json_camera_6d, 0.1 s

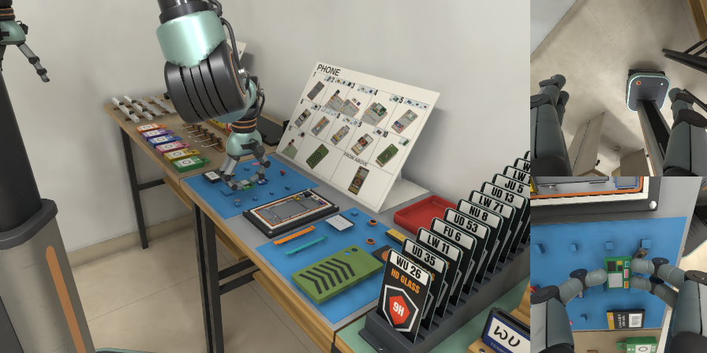R -48 22 967, 1 89 46, -83 26 -49, 26, tips 0 -22 130, 12 21 130, -12 21 131. L -687 -281 1098, 1 89 46, 99 5 -11, 126, tips 0 75 145, 12 -74 147, -12 -74 147. Base. Camera 1283, 0 -89 -46
{"right": {"position": [-0.048, 0.022, 0.967], "rotation": [0.556, 0.378, -0.741, -0.831, 0.259, -0.491], "gripper": 0.026, "thumb": [0.000, -0.022, 0.130], "index": [0.012, 0.021, 0.130], "middle": [-0.012, 0.021, 0.131]}, "left": {"position": [-0.687, -0.281, 1.098], "rotation": [0.125, -0.458, 0.880, 0.992, 0.052, -0.113], "gripper": 0.126, "thumb": [0.000, 0.075, 0.145], "index": [0.012, -0.074, 0.147], "middle": [-0.012, -0.074, 0.147]}, "base": [0.000, 0.000, 0.000]}

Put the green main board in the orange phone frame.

{"right": {"position": [0.015, 0.030, 0.945], "rotation": [0.555, 0.380, -0.740, -0.832, 0.257, -0.492], "gripper": 0.011, "thumb": [0.000, -0.019, 0.128], "index": [0.012, 0.020, 0.130], "middle": [-0.012, 0.018, 0.130]}, "left": {"position": [-0.686, -0.281, 1.098], "rotation": [0.125, -0.458, 0.880, 0.992, 0.053, -0.113], "gripper": 0.126, "thumb": [0.000, 0.075, 0.145], "index": [0.012, -0.074, 0.147], "middle": [-0.012, -0.074, 0.147]}, "base": [0.000, 0.000, 0.000]}
